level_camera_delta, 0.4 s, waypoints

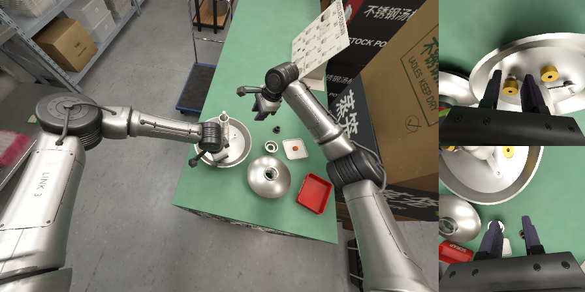R 152 526 392, -19 98 -3, -14 0 99, 33. L 1 623 262, 18 98 8, -44 0 90, 33. Base. Camera 714, 0 90 43, 100 0 0

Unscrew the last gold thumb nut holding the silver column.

L500500500500500500467 B500500500
